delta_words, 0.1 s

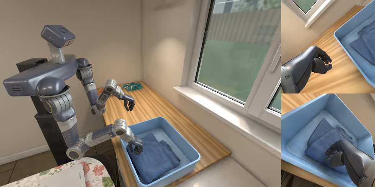R -45 687 554, -17 98 -8, 89 19 41, 8, tips 15 37 125, 21 60 127, 4 60 127, -13 57 121, -28 59 109. L -83 550 799, 0 100 0, -91 0 -42, 4, tips 15 -38 124, 21 -56 126, 4 -57 125, -12 -57 122, -27 -59 109. Base. Camera 1542, 0 46 89, 100 0 0

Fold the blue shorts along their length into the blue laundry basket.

R right 8 up 13 near 6 tipaway 1 close 3t500500500i500496499m500497499r501500501l500500500 L right 0 open 1t500499501i500500500m500500500r500499500l500500500 B500500500
